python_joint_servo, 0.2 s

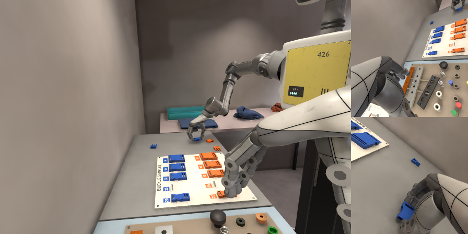R joints -35 88 -22 129 -4 -40 96, 355 -489 829, 0 0 -100, 97 -25 0, 34, tips 14 24 134, 26 74 135, 7 74 135, -11 43 67. L joints 59 84 -54 111 109 -55 -24, 602 342 1066, 0 0 -100, -50 86 0, 104, tips 9 10 133, 25 -112 135, 6 -113 135, -11 -113 131. Torso joints 753. Base. Camera 789 488 1224, -29 -93 -23, -95 30 -4
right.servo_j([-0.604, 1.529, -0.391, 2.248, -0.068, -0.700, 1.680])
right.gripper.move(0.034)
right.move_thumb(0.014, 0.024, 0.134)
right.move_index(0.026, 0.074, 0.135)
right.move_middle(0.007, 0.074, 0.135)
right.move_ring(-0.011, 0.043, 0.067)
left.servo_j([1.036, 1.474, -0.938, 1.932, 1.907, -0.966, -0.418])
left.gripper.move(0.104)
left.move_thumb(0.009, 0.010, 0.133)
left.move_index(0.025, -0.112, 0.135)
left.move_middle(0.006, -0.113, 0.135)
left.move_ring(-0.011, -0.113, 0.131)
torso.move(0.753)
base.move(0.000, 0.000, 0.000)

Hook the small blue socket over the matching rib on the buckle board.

right.servo_j([-0.611, 1.590, -0.356, 2.311, -0.022, -0.739, 1.699])
right.gripper.move(0.020)
right.move_thumb(0.015, 0.036, 0.132)
right.move_index(0.025, 0.069, 0.134)
right.move_middle(0.007, 0.068, 0.133)
right.move_ring(-0.011, 0.044, 0.064)
left.servo_j([1.036, 1.473, -0.938, 1.931, 1.907, -0.967, -0.418])
